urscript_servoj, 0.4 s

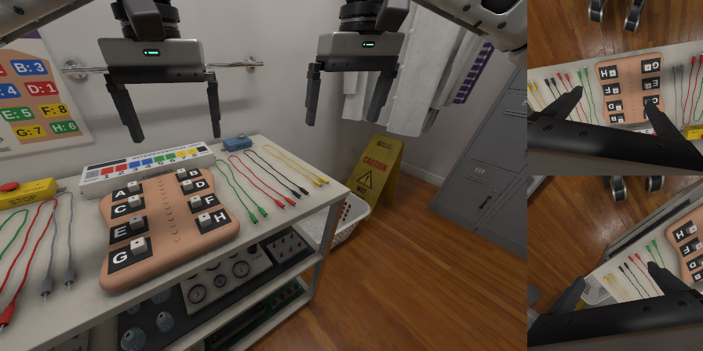R joints 119 39 -85 82 -69 115 -131, 449 -211 262, 0 0 -100, 0 100 0, 110. L joints 112 19 -75 77 107 -115 65, 443 73 253, 0 0 -100, 0 100 0, 110. Torso joints 230. Base. Head -9 33. Camera 130 -14 363, 82 -14 -55, -16 -99 0
servoj([2.0722, 0.6755, -1.4839, 1.4285, -1.2108, 2.0114, -2.2902]) # right
rq_move(0) # right
servoj([1.9463, 0.3251, -1.3029, 1.3491, 1.8632, -2.0109, 1.1412]) # left
rq_move(0) # left
set_torso([0.230])
set_base([0.000, 0.000, 0.0000])
set_head([-0.1640, 0.5800])

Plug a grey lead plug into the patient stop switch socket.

servoj([2.0726, 0.6762, -1.4831, 1.4300, -1.2110, 2.0110, -2.2890]) # right
set_base([0.007, 0.000, 0.0691])
